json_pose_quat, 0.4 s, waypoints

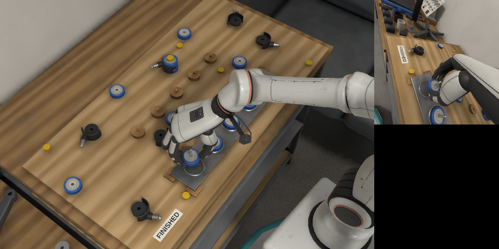R 475 150 74, 0 0 -100, 67 74 0, 42, tips 21 35 176, 34 98 178, 9 99 178, -14 60 80, -31 60 73. Base. Camera 5 650 1190, 40 -41 -82, -72 -69 -1
{"arm": {"position": [0.475, 0.150, 0.074], "rotation": [0.002, 0.359, 0.933, -0.001], "gripper": 0.042, "thumb": [0.021, 0.035, 0.176], "index": [0.034, 0.098, 0.178], "middle": [0.009, 0.099, 0.178], "ring": [-0.014, 0.060, 0.080], "little": [-0.031, 0.060, 0.073]}, "base": [0.000, 0.000, 0.000]}

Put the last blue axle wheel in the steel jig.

{"arm": {"position": [0.460, 0.153, 0.058], "gripper": 0.028, "thumb": [0.022, 0.050, 0.173], "index": [0.033, 0.090, 0.177], "middle": [0.009, 0.092, 0.175], "ring": [-0.015, 0.061, 0.080], "little": [-0.031, 0.060, 0.072]}}
